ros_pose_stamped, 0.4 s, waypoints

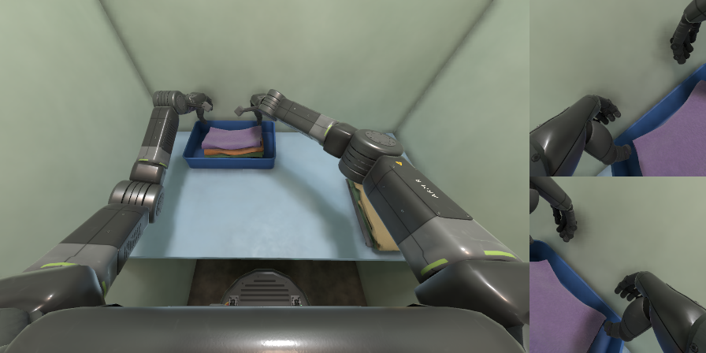R 729 35 145, 35 10 -93, 90 25 36, 54, tips 15 13 124, 21 82 125, 4 82 125, -13 82 122, -28 85 109. L 736 244 146, 33 -5 -94, -93 16 -33, 54, tips 14 -12 124, 21 -81 125, 4 -82 125, -12 -82 122, -27 -85 110. Base. Head 0 52. Camera 83 1 593, 59 0 -81, 0 -100 0
right_pose: {position: {x: 0.7287, y: 0.0354, z: 0.1455}, orientation: {x: 0.594, y: 0.783, z: 0.148, w: 0.109}}
right_gripper: {position: 0.0540}
right_thumb: {thumb_x: 0.0146, thumb_y: 0.0126, thumb_z: 0.1243}
right_index: {index_x: 0.0213, index_y: 0.0816, index_z: 0.1251}
right_middle: {middle_x: 0.0038, middle_y: 0.0815, middle_z: 0.1254}
right_ring: {ring_x: -0.0128, ring_y: 0.0820, ring_z: 0.1217}
right_little: {little_x: -0.0281, little_y: 0.0848, little_z: 0.1093}
left_pose: {position: {x: 0.7358, y: 0.2441, z: 0.1458}, orientation: {x: -0.635, y: 0.754, z: -0.127, w: 0.111}}
left_gripper: {position: 0.0541}
left_thumb: {thumb_x: 0.0144, thumb_y: -0.0125, thumb_z: 0.1243}
left_index: {index_x: 0.0213, index_y: -0.0814, index_z: 0.1252}
left_middle: {middle_x: 0.0039, middle_y: -0.0817, middle_z: 0.1254}
left_ring: {ring_x: -0.0125, ring_y: -0.0819, ring_z: 0.1217}
left_little: {little_x: -0.0273, little_y: -0.0848, little_z: 0.1096}
base: {forward: 0.0000, left: 0.0000, turn_left: 0.000}
head: {pan: 0.000, tilt: 0.906}

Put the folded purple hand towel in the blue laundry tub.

right_pose: {position: {x: 0.6976, y: 0.0239, z: 0.1856}, orientation: {x: 0.595, y: 0.784, z: 0.142, w: 0.105}}
right_gripper: {position: 0.0681}
right_thumb: {thumb_x: 0.0150, thumb_y: 0.0056, thumb_z: 0.1243}
right_index: {index_x: 0.0213, index_y: 0.0877, index_z: 0.1252}
right_middle: {middle_x: 0.0038, middle_y: 0.0882, middle_z: 0.1254}
right_ring: {ring_x: -0.0128, ring_y: 0.0886, ring_z: 0.1217}
right_little: {little_x: -0.0276, little_y: 0.0899, little_z: 0.1088}
left_pose: {position: {x: 0.7035, y: 0.2413, z: 0.1856}, orientation: {x: -0.632, y: 0.757, z: -0.128, w: 0.104}}
left_gripper: {position: 0.0683}
left_thumb: {thumb_x: 0.0151, thumb_y: -0.0056, thumb_z: 0.1244}
left_index: {index_x: 0.0213, index_y: -0.0881, index_z: 0.1252}
left_middle: {middle_x: 0.0039, middle_y: -0.0880, middle_z: 0.1254}
left_ring: {ring_x: -0.0125, ring_y: -0.0884, ring_z: 0.1218}
left_little: {little_x: -0.0273, little_y: -0.0903, little_z: 0.1091}
base: {forward: -0.0003, left: 0.0000, turn_left: 0.000}
